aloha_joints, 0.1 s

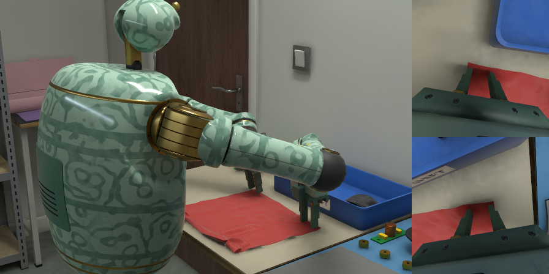R joints 78 29 -87 88 -140 97 36, 526 -138 820, 5 1 -100, -10 -100 -1, 36. L joints 82 31 -92 89 -139 86 32, 553 142 825, 20 -3 -98, -9 -100 1, 36. Torso joints 295. Base. Camera -488 -1200 1491, 52 81 -28, 84 -54 -2
[1.428, 0.539, -1.600, 1.556, -2.432, 1.506, 0.555, 0.33, 1.365, 0.513, -1.510, 1.534, -2.437, 1.688, 0.622, 0.33, 0.295, 0.000, 0.000, 0.000]

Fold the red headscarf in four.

[1.401, 0.532, -1.600, 1.536, -2.448, 1.473, 0.563, 0.33, 1.345, 0.508, -1.512, 1.518, -2.447, 1.664, 0.627, 0.33, 0.295, 0.000, 0.000, 0.000]
